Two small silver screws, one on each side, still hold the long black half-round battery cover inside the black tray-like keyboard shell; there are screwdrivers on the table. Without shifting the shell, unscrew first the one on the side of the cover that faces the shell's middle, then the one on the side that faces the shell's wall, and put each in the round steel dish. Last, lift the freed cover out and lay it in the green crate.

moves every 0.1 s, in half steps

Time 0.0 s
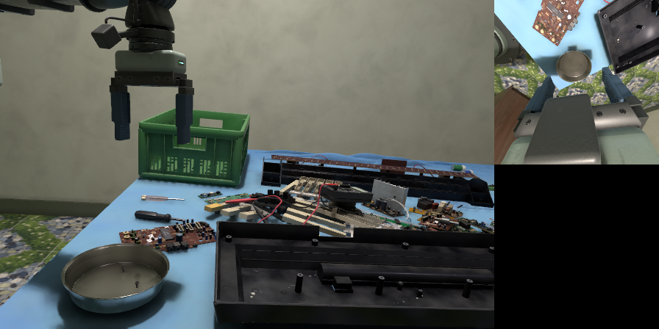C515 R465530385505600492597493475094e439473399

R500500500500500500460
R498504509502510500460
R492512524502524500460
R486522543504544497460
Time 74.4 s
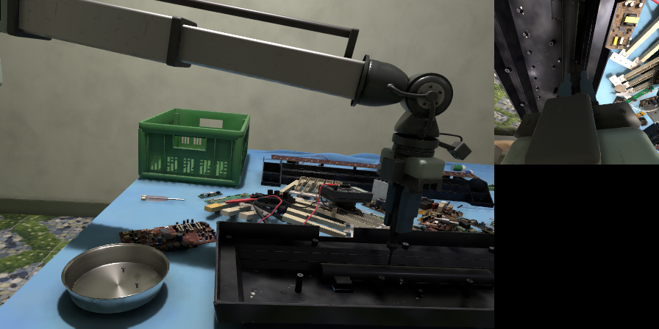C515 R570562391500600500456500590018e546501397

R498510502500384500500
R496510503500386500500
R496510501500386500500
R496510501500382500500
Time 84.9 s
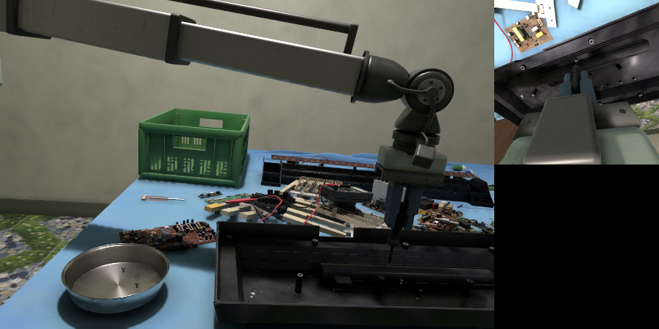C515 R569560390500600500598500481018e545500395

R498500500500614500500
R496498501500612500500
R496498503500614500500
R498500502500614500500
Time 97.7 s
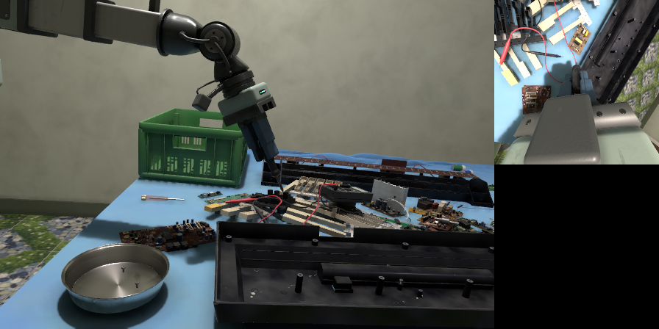C515 R509541416546588493562462431018e458487424

R370516557538570499500
R377530551535568504500
R387540547532564506500
R396552544528558509500
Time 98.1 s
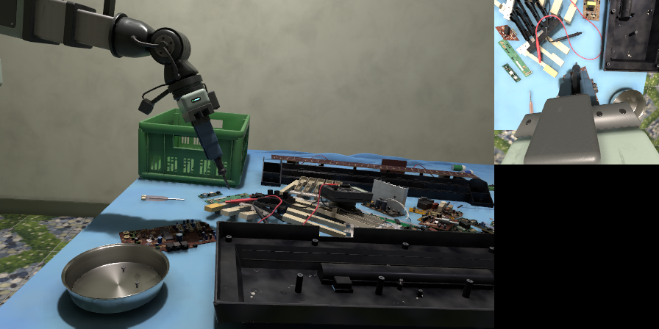C515 R484546427542590494522483404018e435490433

R398556541527556511500
R417554534520546510500
R440550525514534510500
R464548515509520506500
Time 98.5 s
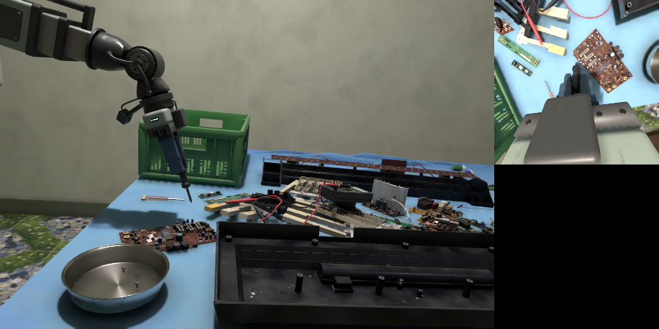C515 R467557434534594494489498401018e423498439

R483546507505510503500
R494540503
R500534500
R500520500
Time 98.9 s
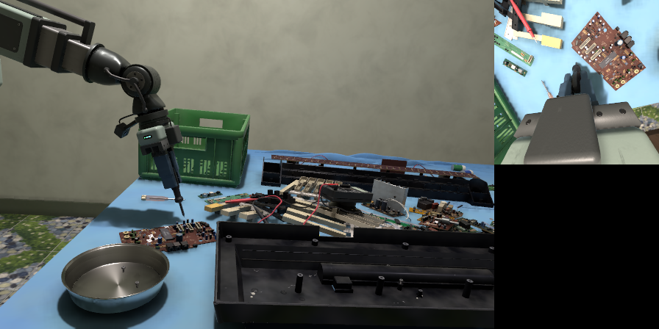C515 R464565435532594495484500401018e422504439

hold
hold
hold
R500500500500500500509
R500502500
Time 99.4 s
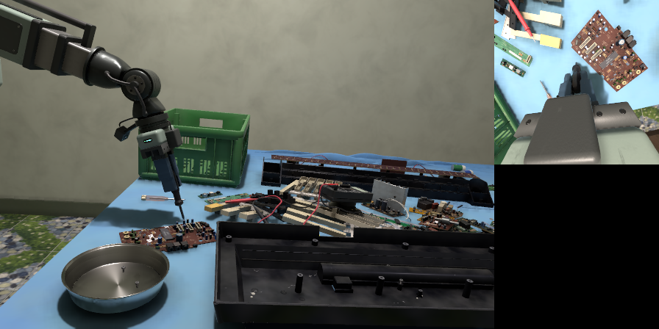C515 R464567435532594495485500401018e422505439

R496504501500500502500
R492504501501500504500
R486506503501500506500
R484508503501500508509
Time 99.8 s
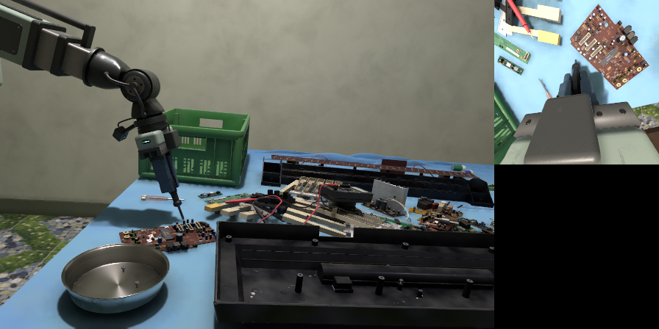C515 R463568435530595495485500401019e421506439

R482512503501500508500
R478514504502500510500
R476516504502500512500
R474518505502500512500
